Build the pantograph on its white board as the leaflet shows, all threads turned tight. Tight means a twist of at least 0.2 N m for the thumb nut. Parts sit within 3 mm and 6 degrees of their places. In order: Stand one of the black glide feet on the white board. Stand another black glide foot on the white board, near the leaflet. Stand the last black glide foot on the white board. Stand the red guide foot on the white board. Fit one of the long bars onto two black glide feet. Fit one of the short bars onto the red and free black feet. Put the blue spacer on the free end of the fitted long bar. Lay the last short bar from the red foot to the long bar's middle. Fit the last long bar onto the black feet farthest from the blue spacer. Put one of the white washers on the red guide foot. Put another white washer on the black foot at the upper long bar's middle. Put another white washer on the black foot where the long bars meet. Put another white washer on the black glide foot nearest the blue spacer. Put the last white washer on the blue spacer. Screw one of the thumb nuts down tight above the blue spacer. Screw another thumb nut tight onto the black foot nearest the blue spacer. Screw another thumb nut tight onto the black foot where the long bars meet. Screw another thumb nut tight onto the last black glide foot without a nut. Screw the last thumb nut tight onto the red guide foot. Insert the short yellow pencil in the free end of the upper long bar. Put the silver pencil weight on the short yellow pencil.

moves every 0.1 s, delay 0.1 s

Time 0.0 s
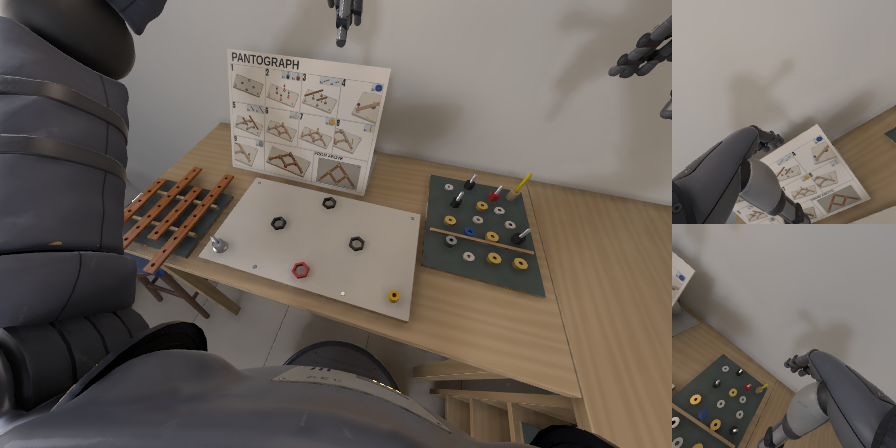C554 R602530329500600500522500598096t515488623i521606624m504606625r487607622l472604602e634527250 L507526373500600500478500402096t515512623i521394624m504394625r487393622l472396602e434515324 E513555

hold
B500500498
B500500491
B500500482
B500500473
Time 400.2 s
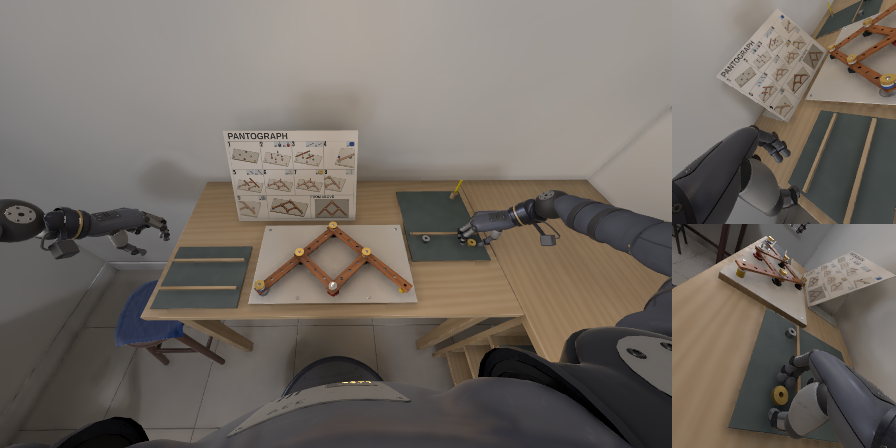C552 R613652350500600500403500526038t515520624i524574625m507573625r490541566l478539559e630564280 L383620327500600500445500417041t515481624i524425625m506425625r490460565l479461559e363547234 E491553

Rt500504500i500497500m500496500
Rt500512500i500489500m500488500
hold
Rt500510500i500490500m500495500
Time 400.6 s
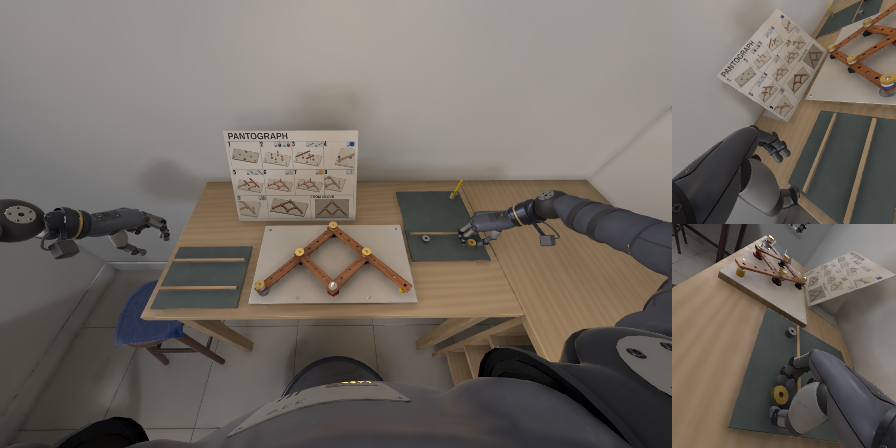C552 R613652350500600500403500526022t515527624i524565625m507564625r490541566l478539559e630564280 L383620327500600500445500417041t515481624i524425625m506425625r490460565l479461559e363547234 E491553

Rt500499500
Rt500505498i499498499m499497498
Rt501517495i498494498m499491497r500500497l501501498
Rt503527490i498490496m499487495
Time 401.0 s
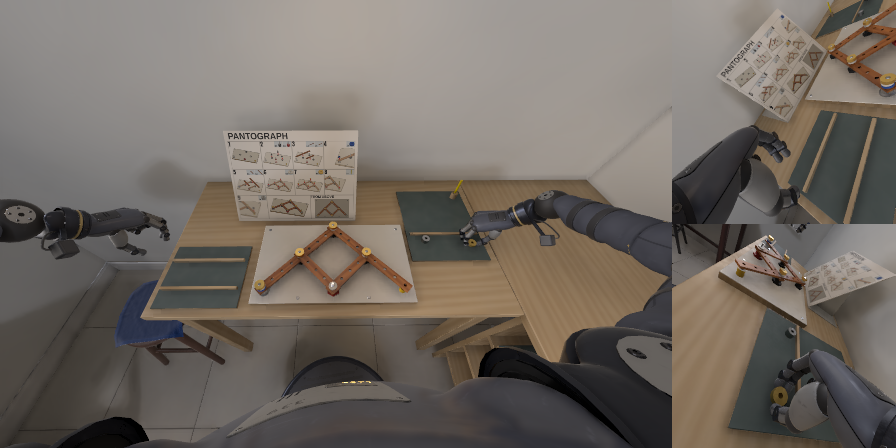C552 R613652350500600500403500526019t515528624i524563625m506562625r490541566l479539559e630564280 L383620327500600500445500417041t515481624i524425625m506425625r490460565l479461559e363547234 E491553

Rt503528490i498488496m499488495r500500497l501501497
Rt503528490i498487496m499487495r500500497
Rt503527490i498486495r500500497l500500498
Rr500500497l500500498
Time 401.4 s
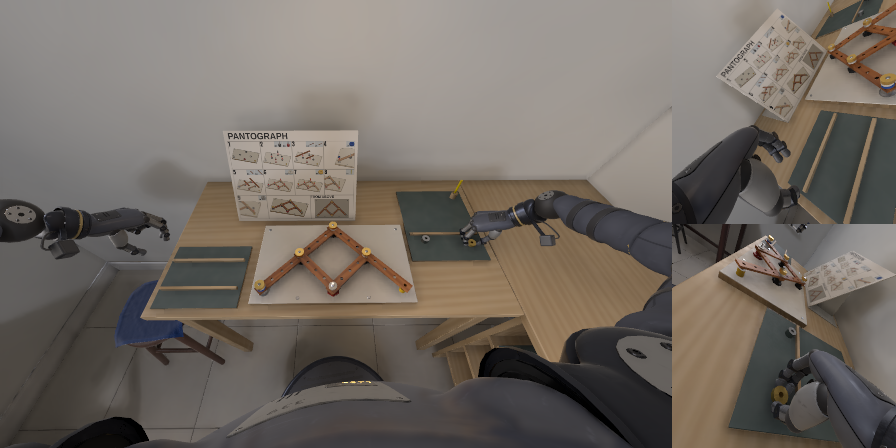C552 R613652350500600500403500526017t515530624i524563625m505561625r490541562l479540555e630564280 L383620327500600500444500417041t515481624i524425625m506425625r490460565l479461559e363547234 E491553

Rr500500497l500500498
R500500500
R500496500r500501497l500501498
R500489500
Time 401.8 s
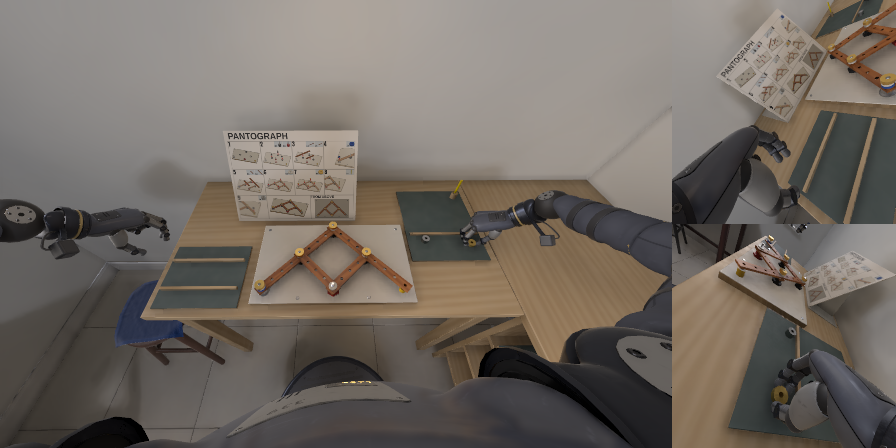C552 R613651350500600500403500526016t516531624i525563625m505561625r490541559l479540553e630564280 L383620327500600500444500417041t515481624i524425625m506425625r490460565l479461559e363547234 E491553

R499478500500499500500
R494469498500497500500t502525490m501487494r500501498l500501499
R483465493500493500500
R470466490500488500500
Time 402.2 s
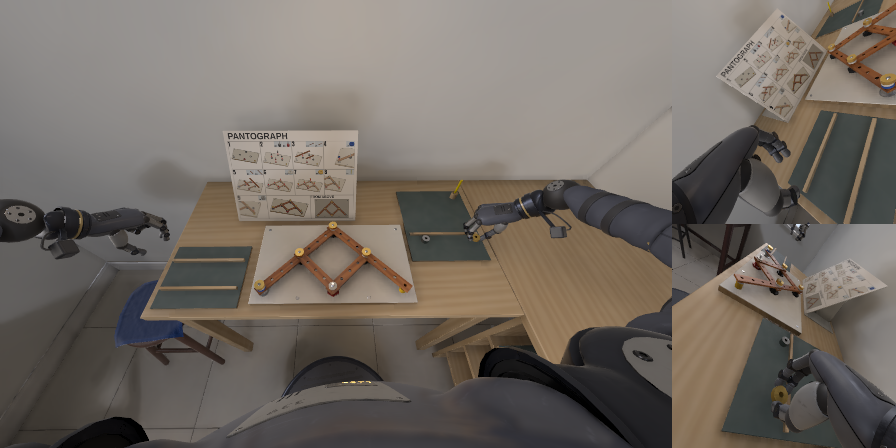C552 R610639348500600500402500521016t516530624i525563625m506561625r490542556l478541551e633559276 L383620327500600500445500417041t515481624i524425625m506425625r490460565l479461559e363547234 E491553

R461477487500485500500
R456489485500483500500
R455496484499482500500e497500509
R455498485499481500500e495500513
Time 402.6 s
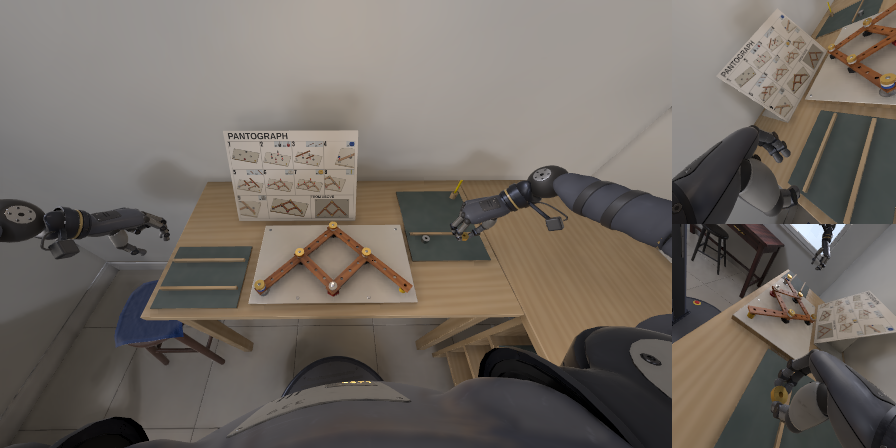C552 R591633342501600500400501495016t516530624i525563625m506561625r490542556l478541551e633557276 L383620327500600500444500417041t515481624i524425625m506425625r490460565l479461559e363547234 E491553

R455498485500482501500
R455498484500482501500
R455498484500482500500
R455498484500482500500
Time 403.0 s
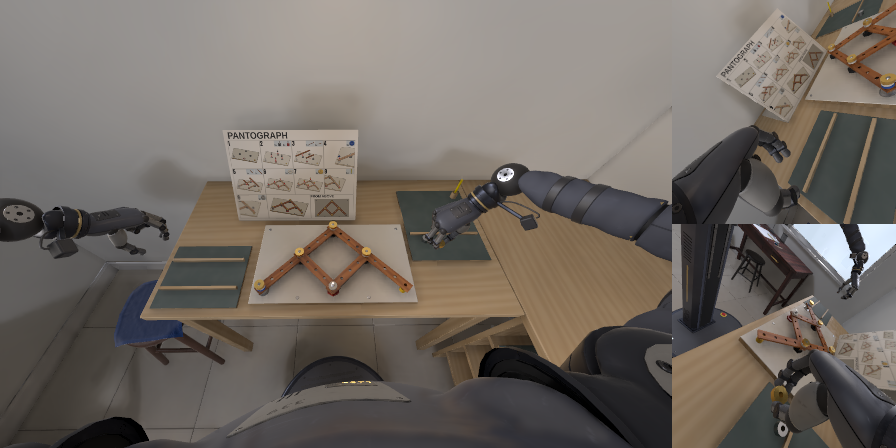C552 R571631335501600501405501467016t516530624i525563625m506561625r490542556l478541551e630558282 L383619327500600500444500417041t515481624i524425625m506425625r490460565l479461559e363547233 E491553

R456498485499482501500
R456498485499482501500
R455498484500482500500e482505526
R455498484500482500500t501525491r499501500
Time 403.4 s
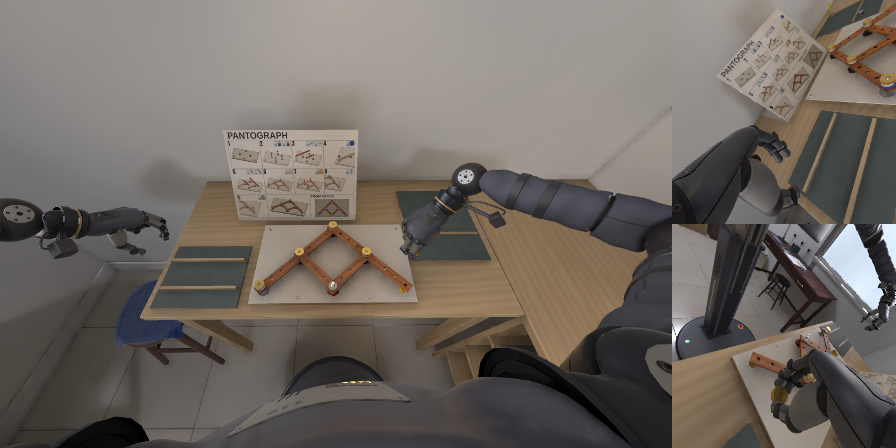C552 R551631328500600500418500442016t516530624i525563625m506561625r490542556l478541551e623562292 L383619327500600500445500417041t515481624i524425625m506425625r490460565l479461559e363547233 E491553

R455498485500482500500
R455498484500482501500
R455497484500483501500
R456498484500483500500e464504530
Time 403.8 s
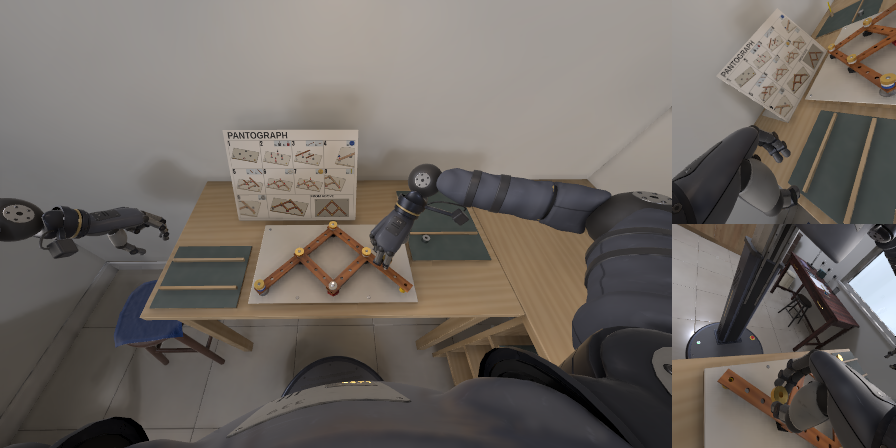C552 R531630320500600500437500422017t515530624i525563625m506561625r490543556l478541551e611566305 L383619327500600500445500417041t515481624i524425625m506425625r490460565l479461559e363547233 E491553

R455498485500482500500t501524491i496488496m499488494
R455498485500482500500 L500500500
R456498484500482500500
R458499485500483501500
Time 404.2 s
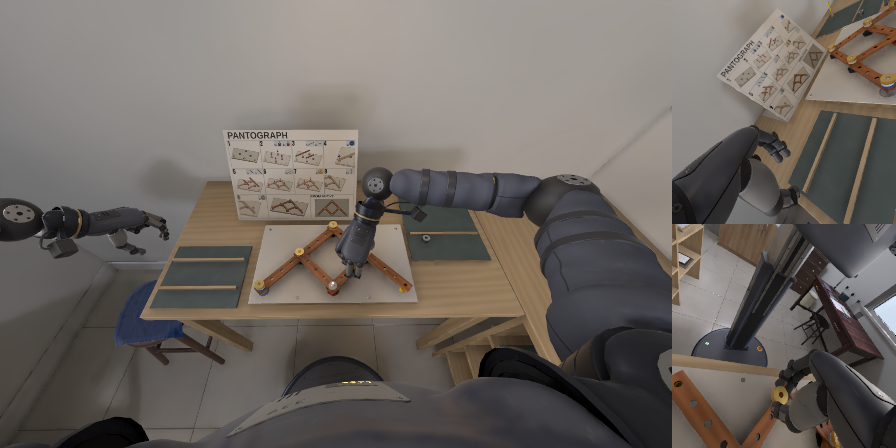C552 R511629313501600500461501408017t515530624i523563625m505561625r490543556l478541551e591568317 L383619327500600500445500417041t515481624i524425625m506425625r490460565l479461559e364547233 E491553

R467501489500487501500t501526490i498486495m500487494
R478502492500491500500e473501509
R489503495500495500500
R496504498
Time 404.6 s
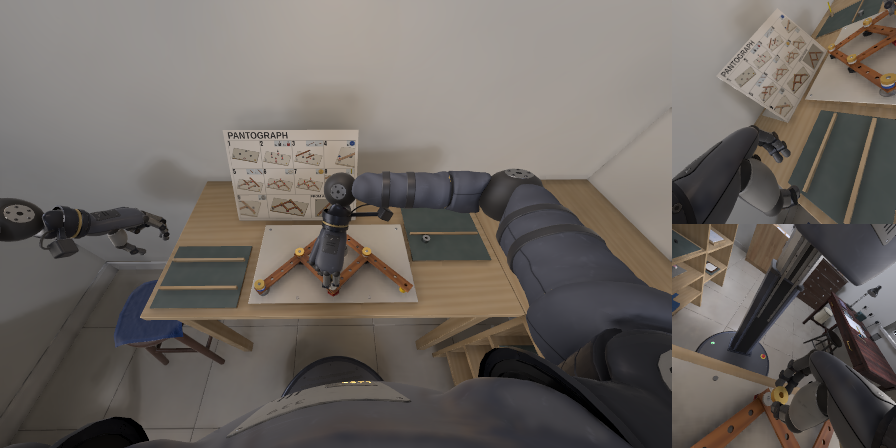C552 R501630310500600500476500403017t515530624i523563625m505561625r490543556l478541551e579570321 L383619327500600500444500417041t515481624i524425625m506425625r490460565l479461559e364547233 E491553

R499503499
R500501500
hold
R500500500
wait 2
